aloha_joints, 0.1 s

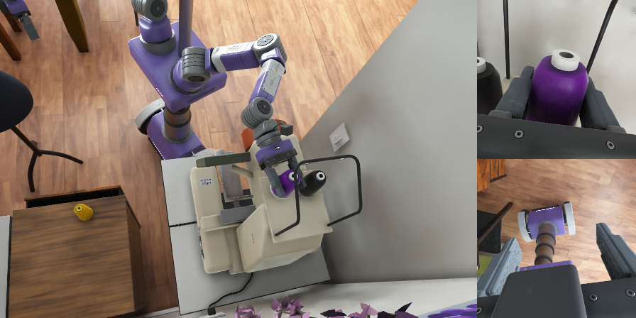R joints -8 25 8 68 -23 92 16, 484 -173 571, 0 0 -100, 0 -100 0, 94. L joints -30 -38 -55 91 -123 46 -109, 154 780 740, 20 98 -9, 98 -20 0, 54. Torso joints 366. Camera 531 816 1513, -36 -21 -91, -79 58 18
[-0.531, -0.667, -0.953, 1.582, -2.149, 0.803, -1.900, 0.58, -0.142, 0.436, 0.144, 1.194, -0.397, 1.612, 0.278, 1.00, 0.366]

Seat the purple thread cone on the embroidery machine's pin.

[-0.541, -0.680, -0.954, 1.593, -2.166, 0.813, -1.896, 0.47, -0.142, 0.437, 0.144, 1.190, -0.397, 1.616, 0.277, 1.00, 0.364]
